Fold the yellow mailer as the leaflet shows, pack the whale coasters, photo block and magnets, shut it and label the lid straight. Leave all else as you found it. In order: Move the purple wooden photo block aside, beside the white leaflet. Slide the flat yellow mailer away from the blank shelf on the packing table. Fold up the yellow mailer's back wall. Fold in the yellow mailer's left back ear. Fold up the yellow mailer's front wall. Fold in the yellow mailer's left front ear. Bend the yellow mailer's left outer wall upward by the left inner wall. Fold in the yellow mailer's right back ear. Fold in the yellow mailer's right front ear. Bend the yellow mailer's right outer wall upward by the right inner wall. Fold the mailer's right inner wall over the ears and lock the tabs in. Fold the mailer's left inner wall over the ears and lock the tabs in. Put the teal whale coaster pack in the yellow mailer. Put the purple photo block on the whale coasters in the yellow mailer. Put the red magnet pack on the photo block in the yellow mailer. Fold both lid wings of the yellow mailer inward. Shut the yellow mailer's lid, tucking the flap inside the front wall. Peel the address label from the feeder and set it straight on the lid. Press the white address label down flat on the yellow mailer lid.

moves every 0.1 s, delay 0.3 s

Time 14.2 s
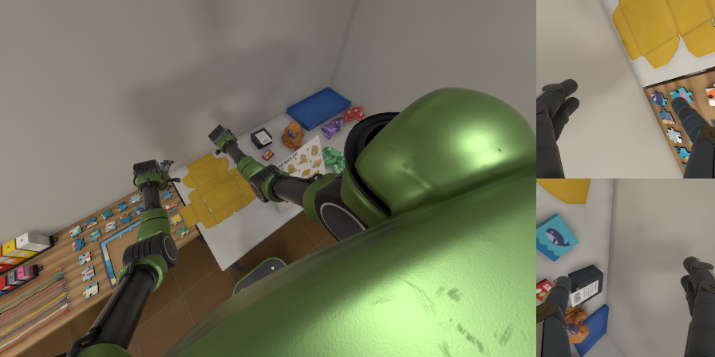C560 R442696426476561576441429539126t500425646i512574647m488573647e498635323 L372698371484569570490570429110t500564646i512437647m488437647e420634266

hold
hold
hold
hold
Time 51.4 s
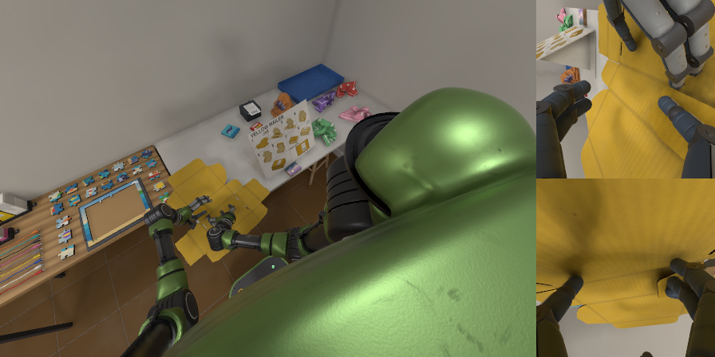C560 R435727332453569555420493440100t500441645i512559647m488557647e527657278 L420712334559553561463585463078t500547646i512452646m488452647e435655232

L476501473496505513500
Rt500501500i500499500 L476504471498506513500
L478503468500506511500
Rt500502500i500498500 L485501475
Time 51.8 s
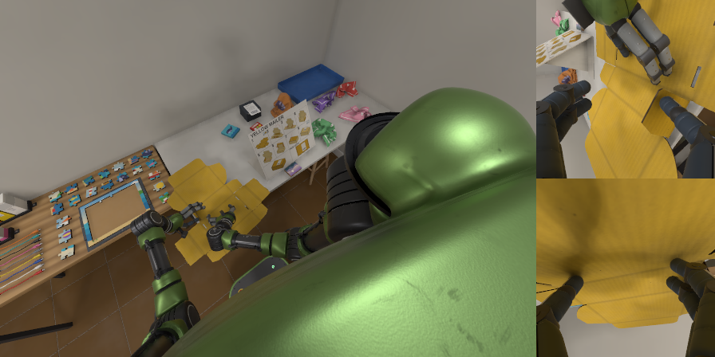C560 R435727332453569556420493441100t500441645i512558647m488556647e527657278 L415706322557558558457581460080t500549645i512452646m488452647e438656224

L493500486500502503500
hold
Rt500501501
Ri500499501
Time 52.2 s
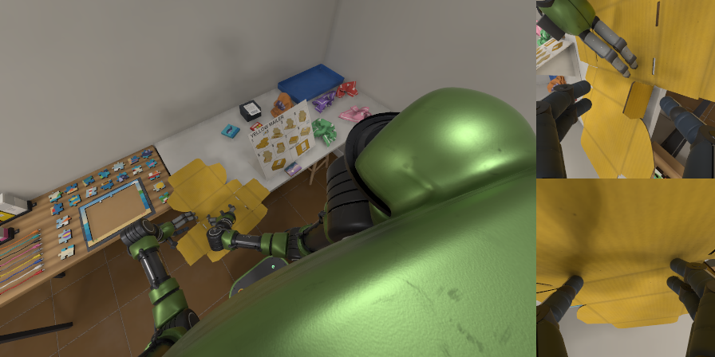C560 R435727332453569555420493441100t500441645i512558646m488557647e527657278 L407707311552566554444574462080t500549645i512452646m488452647e440657219

hold
Rt500501500i500499500 L501500500
Rt500503500i500498500
Rt500504500i500497500m500498500 L501500501
Rm500499500
Rt500503501i500498501
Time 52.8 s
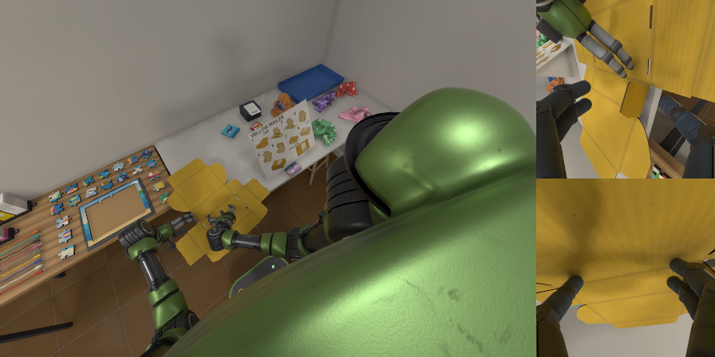C560 R435727332453569555420493441100t500440646i512558647m488557647e527657278 L406708310552567553444573462080t500549645i512452646m488452647e440657219

Rt500502501m500501500
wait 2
R501506499500500499500t500501500i500499500 L494506503506505499500
R501508499501500498500t500502500i500498500 L487512505512509498500
L481516507516512498500
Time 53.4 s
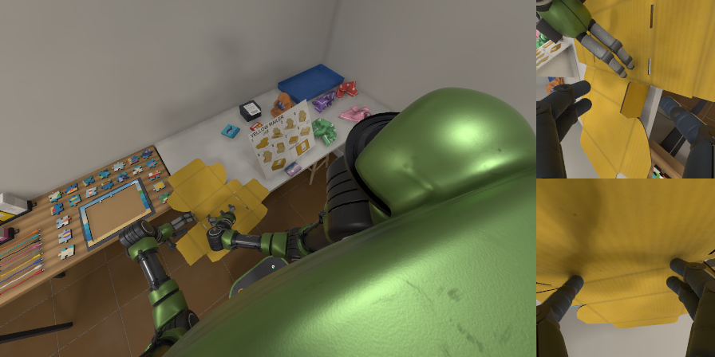C560 R435727332453569555420493441100t500441646i512558647m488556647e527657278 L406708311552567553444573462080t500549645i512452646m488452647e440657219

L479516509516512499500
R502508499i500499501 L482516513514511499500
L487515519512509499500
Rt500502501 L498513526
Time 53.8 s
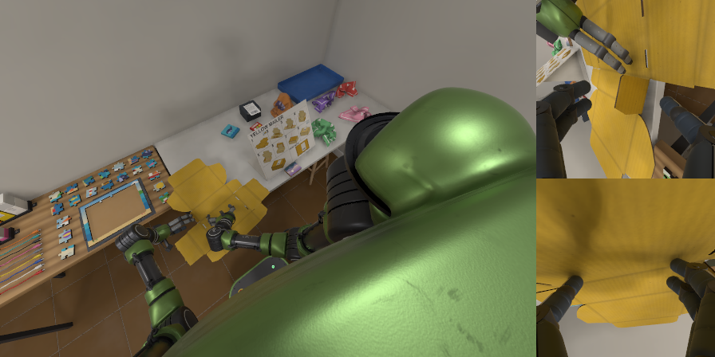C560 R435728332453568556420494441100t500440645i512558646m488556647e526657279 L402712313559558556442579480080t500549645i512452646m488452647e437657222

L508509529503502500500
L517506529
Rm500501500 L521502526
L521498522501500501500
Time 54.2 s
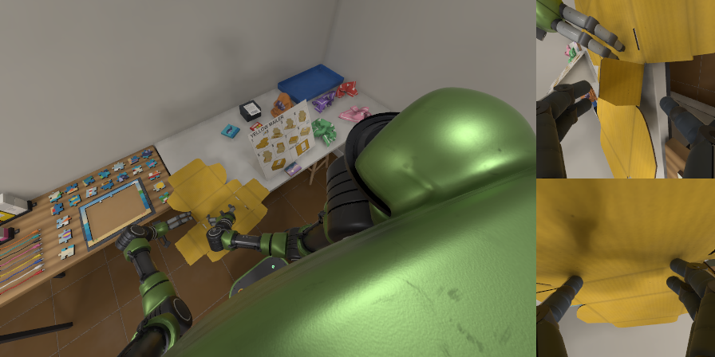C560 R435728332453568556420493441100t500440645i512558646m488556647e526657279 L398717320566550556442581496080t500549645i512452646m488452647e430655228

L520493516
Rt500501500 L517487505503502502500
L514481495505504503500t500499501
L513480486510507504500t500498501
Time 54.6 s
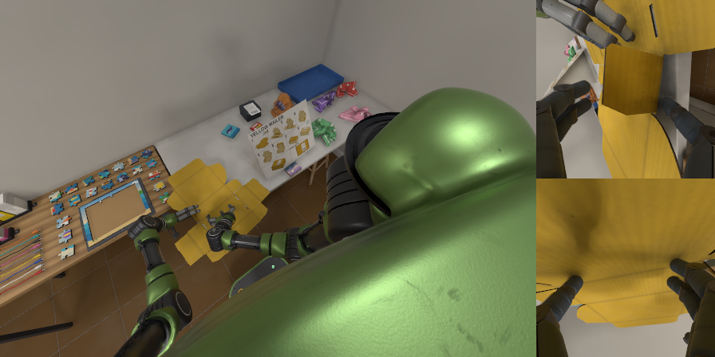C560 R435728332453568556420494441100t500440646i512558646m488557647e526657279 L405717329566550556441581497080t500550645i512452646m488452647e430654232

L513482482513509505500
L514487479516510506500t500496500
L514491479517510506500t500496500
L513495480516510505500t500495500
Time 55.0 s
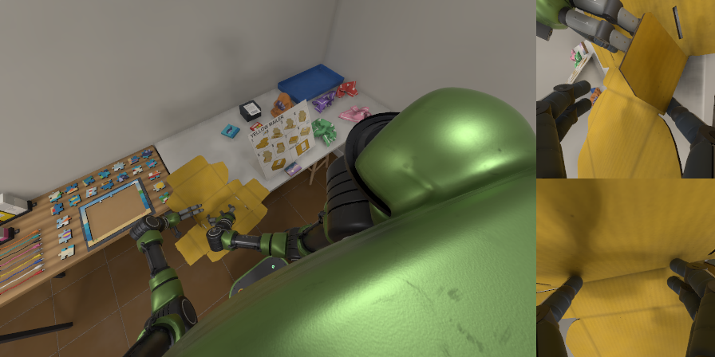C560 R435728332453568556420493441100t500440645i512558646m488557647e526657278 L411711327567548556438578506082t500552646i512452646m488452647e434655228

L511498482515509505500
L507499488t500494500
L504500493
L501500498501501500500t500494500
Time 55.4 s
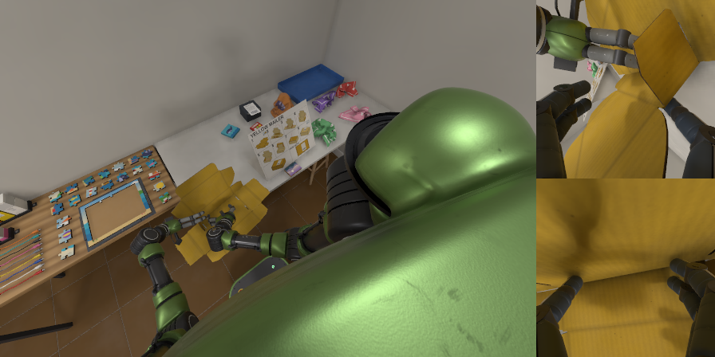C560 R435728332453568556420493441100t500440645i512558646m488557647e526657279 L415708320571542557435570529082t500552645i512452646m488452647e440657219

Lt500493500
L500500500500500500500
L501500499
hold
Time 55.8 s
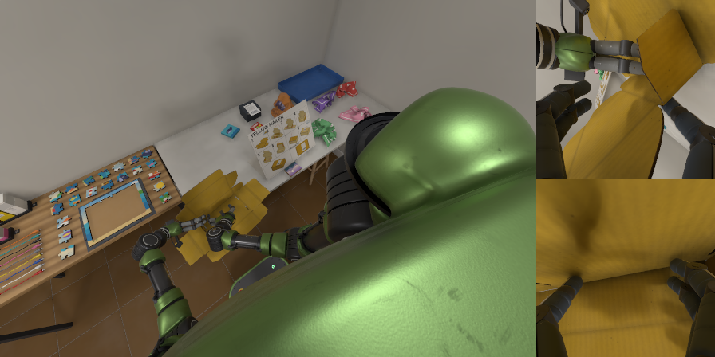C560 R435728332453568556420493441100t500440645i512558646m488557647e526657279 L417708318572540557435566536081t500550645i512452646m488452647e443657216

hold
hold
hold
hold
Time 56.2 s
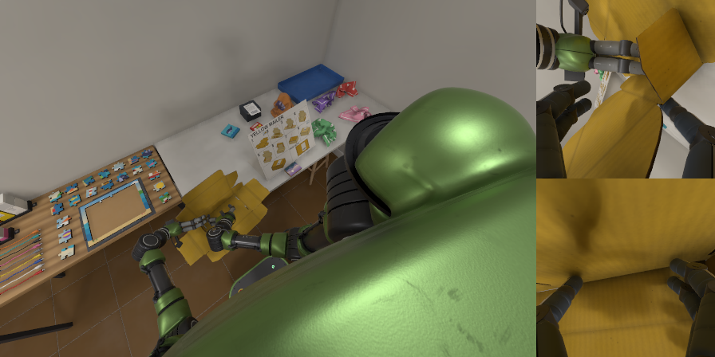C560 R435728332453568556420493441100t500440645i512558646m488557647e526657279 L417708318572540557434566537080t500549645i512452646m488452647e443657215

hold
hold
Lt500495501
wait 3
L500500501498499499500t500495500
L496501508493496497500
L492501515487493495500
L488503520483490494500
L487507522482489493500t500498500
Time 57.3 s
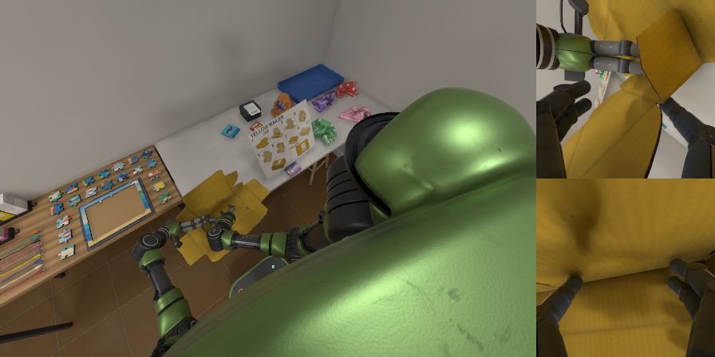C560 R435728332453568556420493441100t500440645i512558646m488557647e526657279 L416708318572540557434566536079t500549646i512452646m488452647e443657215

L485514523482489493500
L482518521484489493500t500500499
L476515507488492495500t500501499
L469507491
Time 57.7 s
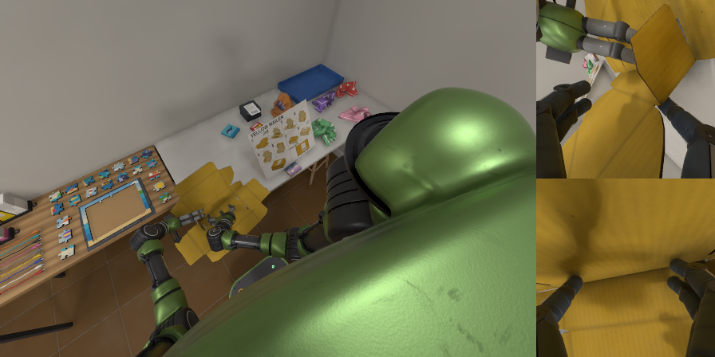C560 R435728332453568556420493441100t500440645i512558646m488557647e526657279 L413709324569545557436575517076t500546646i512452646m488452647e438656222

L466499478t500502500
L467496473t500503500
L478496480
hold
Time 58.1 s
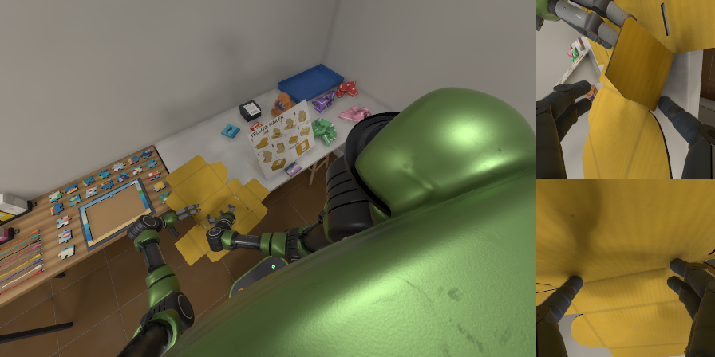C560 R435728332453568556420493441100t500440645i512558646m488557647e526657278 L404714328566549557441581499077t500546645i512452646m488452647e431654231

hold
hold
L490497486t500495500i500505500m500504500
L480496471500499499500t500487500i500512500m500512500
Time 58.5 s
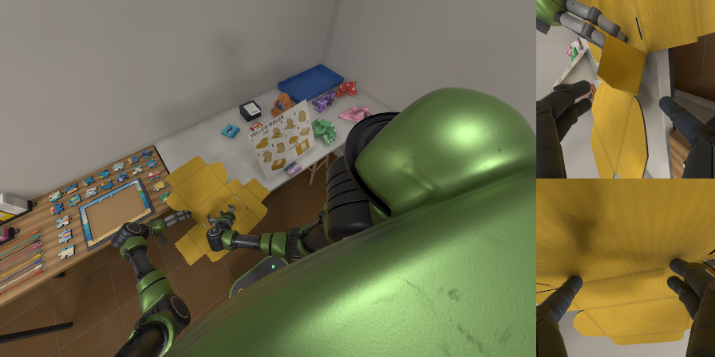C560 R435728332453568556420493441101t500440645i512558646m488557647e526657279 L396713321566549557441581498079t500549645i512452646m488452647e429654229

L481497459501495494500i500512500m500512500
L490500454502492489500t500488500i500512500m500512500
L501503454503489486500t500488500i500512500m500512500
L506504455503488484500t500488500i500512500m500512500
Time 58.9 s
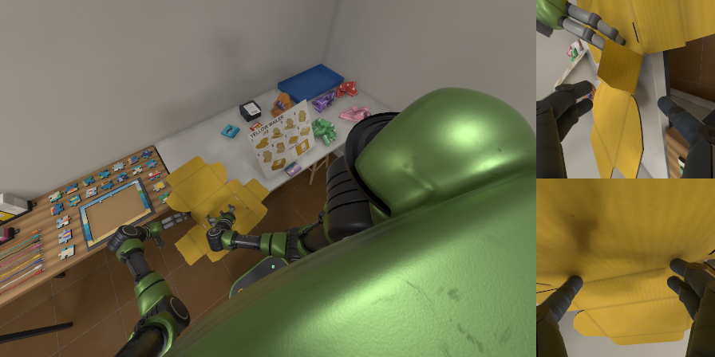C560 R435728332453568556420493441100t500440645i512558646m488557647e526657278 L392712316566549557441581498071t500545645i512456646m488456647e428654228

L509505457503488483500t500488500i500512500m500512500
L509505458503488483500t500498500i500502500m500502500
L510505458503488484500t500491497i500507498m500508498
L510505458503488484500t500499500i500501500m500501500
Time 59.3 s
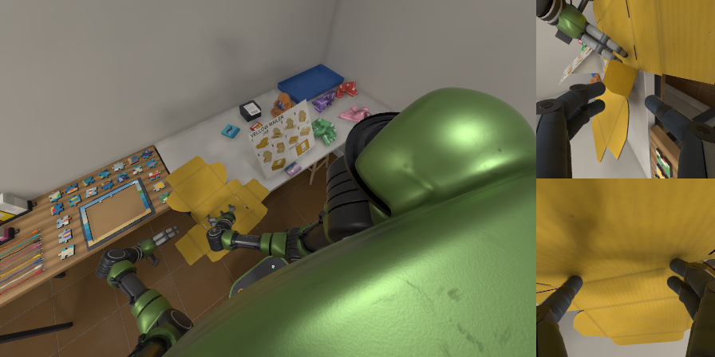C560 R435728332453568556420493441101t500440645i512558646m488557647e526657279 L391713300565537566455589494042t500529645i512471647m488470647e433656220

L510505458503488483500t500491498i500507499m500508499
L510508458503488483500t500501502i500501501m500501501
L511517460503490486500t500497500i500503500m500503500
L513528465502493490500t500490497i500508498m500509498
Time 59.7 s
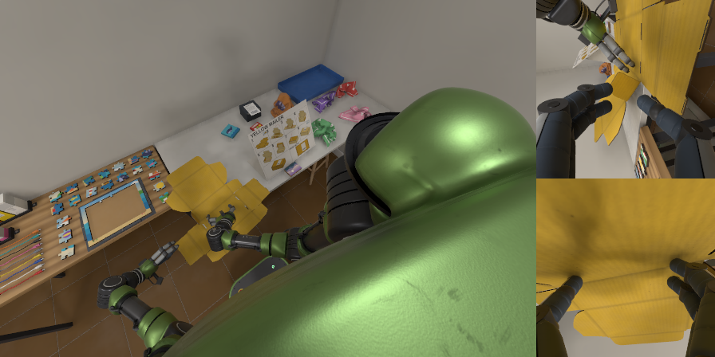C560 R435728332453568556420493441101t500440645i512558646m488557647e526657279 L394714285560522577475597492026t500521644i512478646m488478646e441657214

L514536474501496494500t500501500i500500501m500500501
L515537485i500499501m500498501
L514527500t500507502
L513514512
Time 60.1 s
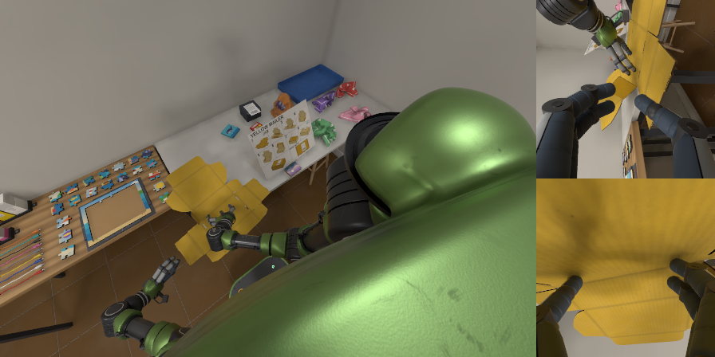C560 R435728333453568556420493441101t500440645i512558646m488557647e526657279 L397719271552508585494600494018t500517644i512481646m488482646e445657212

L513505520i500499500m500499500
L513502521t500501501
L509501515
hold
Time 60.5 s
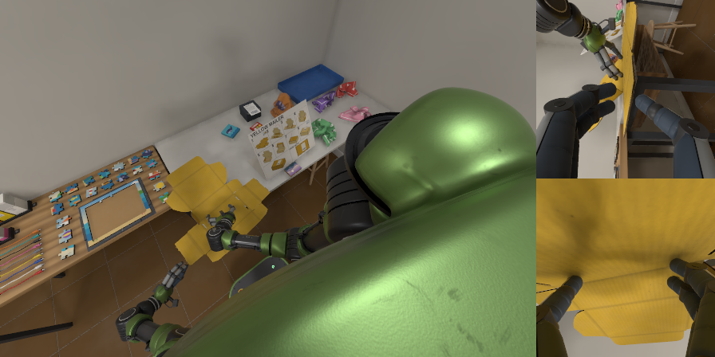C560 R435728333453568556420493441101t500440645i512558646m488557647e526657279 L403729269551506586497600495022t500520645i512481647m488481647e444657212

hold
hold
hold
hold
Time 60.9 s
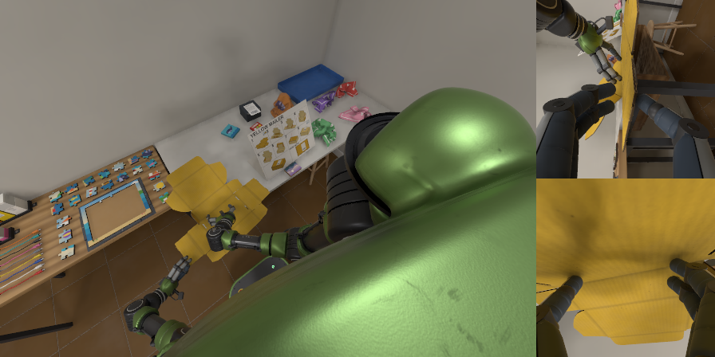C560 R435728332453568556420493441101t500440645i512558646m488557647e526657279 L406730274551507586496600494024t500521646i512480647m488480647e446657212

hold
L499500500
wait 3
L500500501t500495500i500504500m500505500
Lt500494500i500505500m500506500
Lt500494500i500505500
Lt500494500i500505500m500506500
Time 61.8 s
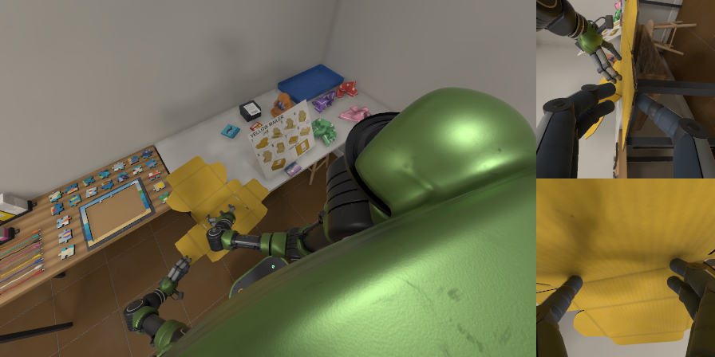C560 R435728333453568556420493441101t500440645i512558646m488557647e526657279 L406730274551507586496600494024t500521646i512480647m488480647e446657212

Lt500494500i500505500m500506500
Lt500494500i500505500m500506500
Lt500494500i500505500m500506500
Lt500494500i500505500m500506500
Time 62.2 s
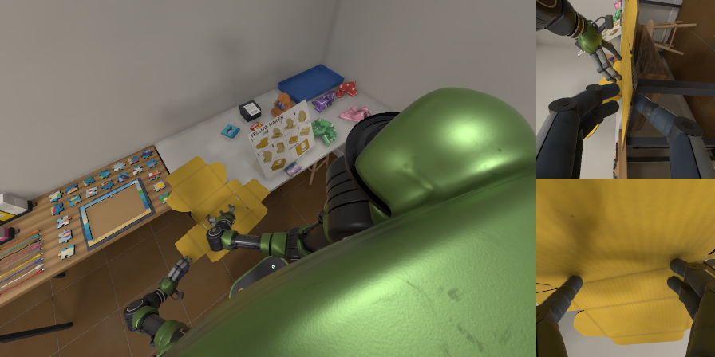C560 R435728333453568556420493441101t500440645i512558646m488557647e526657279 L406730274551507586496600494012t500515646i512485647m488486647e445657212

Lt500499500i500505500
Lt500498499i500503500m500503499
Lt500489495i500506497m500509496
Lt500480490i500511494m500514493
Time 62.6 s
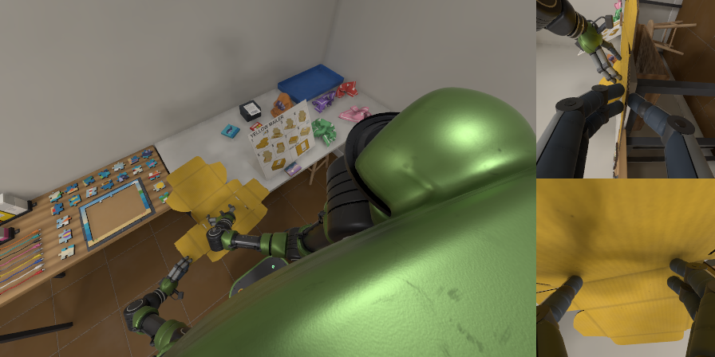C560 R435728333453568556420493441101t500440645i512558646m488557647e526657279 L406730274551507586496600494001t500509646i512491647m488492648e445657212

Lt500475485i500516491m500519490
Lt500476486
R502507499 Li500516492m500520490
R502502499
R502497500499500497500
R503494501496499494500
R504492502493498491500m500501499 L500500500
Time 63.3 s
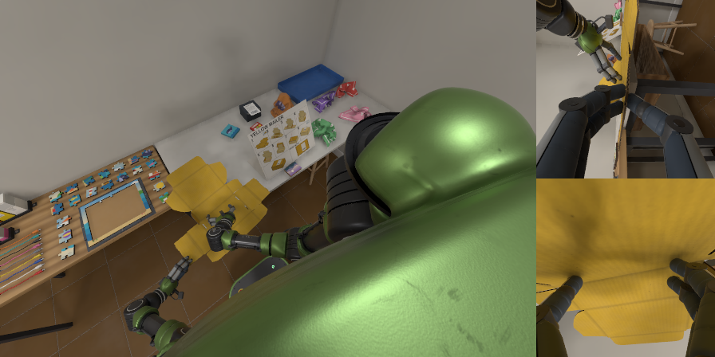C560 R435728332453568556420493441100t500440645i512558646m488557647e526657279 L406730274551507586496600494000t500507645i512493646m488493647e446657212

R505493504489497488500 L498499502500501500500
R506496505486497486500 L494499505500503500500
R505498506484496485500 L489499509500504500500
R505499506483496485500i500501500 L486500511500505500500
